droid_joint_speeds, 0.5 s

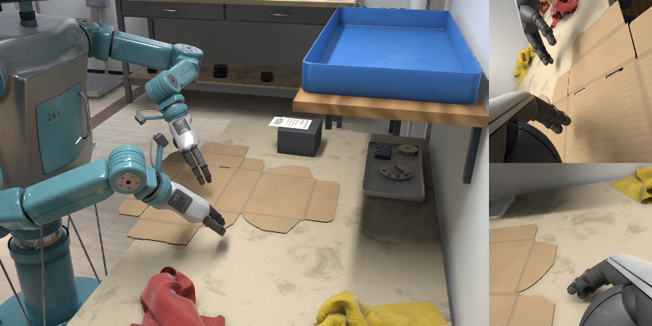R joints 50 40 -26 91 67 -71 57, 599 -212 58, -9 75 -66, 92 -19 -35, 76, tips 16 9 125, 21 97 127, 4 103 126. L joints 85 24 -86 111 41 -72 34, 510 7 42, 23 19 -95, -62 79 1, 96, tips 15 12 123, 22 -106 124, 4 -106 125. Torso joints 228. Base. Camera 932 -1092 621, -23 87 -43, 97 26 -1

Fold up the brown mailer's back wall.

[0.45, -0.40, 0.06, -1.24, 0.57, -0.40, -0.18, 0.42, 0.000, 0.042, 0.000, 0.000, -0.024, 0.001, 0.000, -0.021, 0.001, -0.34, 0.30, -0.07, 0.34, -0.76, 0.29, 0.36, 0.00, 0.000, 0.000, 0.000, 0.000, 0.000, 0.000, 0.000, 0.000, 0.000, 0.001, 0.000, 0.000, 0.000]
